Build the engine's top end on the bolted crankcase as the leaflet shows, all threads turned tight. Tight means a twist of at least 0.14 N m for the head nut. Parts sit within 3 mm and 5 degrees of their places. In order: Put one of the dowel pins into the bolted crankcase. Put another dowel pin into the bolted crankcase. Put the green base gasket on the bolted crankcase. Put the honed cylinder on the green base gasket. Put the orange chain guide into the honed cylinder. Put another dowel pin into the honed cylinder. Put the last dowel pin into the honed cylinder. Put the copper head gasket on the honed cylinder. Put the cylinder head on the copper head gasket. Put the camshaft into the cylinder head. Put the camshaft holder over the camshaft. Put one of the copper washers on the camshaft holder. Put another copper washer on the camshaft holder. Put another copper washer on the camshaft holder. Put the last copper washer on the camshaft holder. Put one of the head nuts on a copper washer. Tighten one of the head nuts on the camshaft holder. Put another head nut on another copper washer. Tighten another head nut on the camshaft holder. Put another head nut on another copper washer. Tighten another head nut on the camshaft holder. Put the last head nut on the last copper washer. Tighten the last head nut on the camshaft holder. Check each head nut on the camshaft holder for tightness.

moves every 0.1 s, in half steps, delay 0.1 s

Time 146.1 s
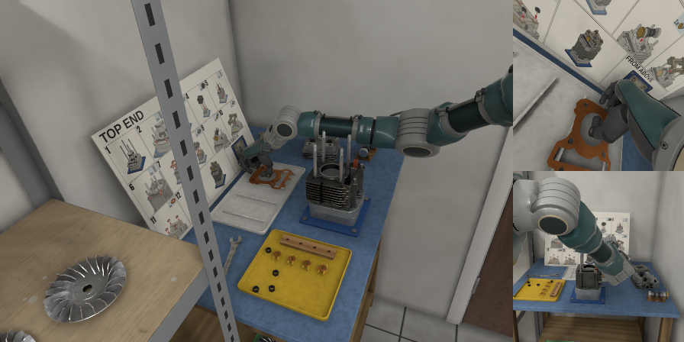C534 R485658476497600502412496548015t517526606i517569607m506543574r490540566l479539560e587611435

hold
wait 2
R502500497t500505500i500495500
hold
R501498498t501504500
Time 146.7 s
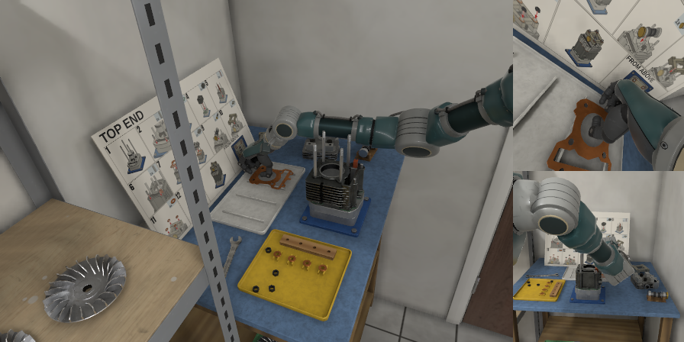C534 R485659476497600502412496548014t517527606i517568607m506543574r490540566l479539560e586611435

Ri501495500
Ri501495500
Rt500501500
Rt500502500i499500500
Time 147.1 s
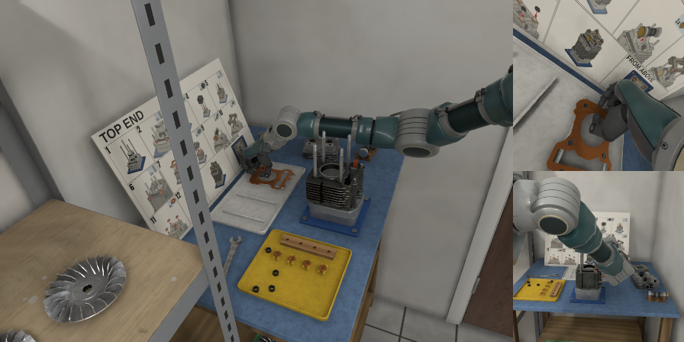C534 R485659476497600502412496548007t518531606i518562608m506543574r490540566l479539560e586611435

Rt500501499i500499499r500500499l500500499
Rt500502498i500497498m500500497r500500497l500500497
hold
R502496497t501503499i501496499m500500497r500500497l501500497
R502488497m500500497r500500497l501501497
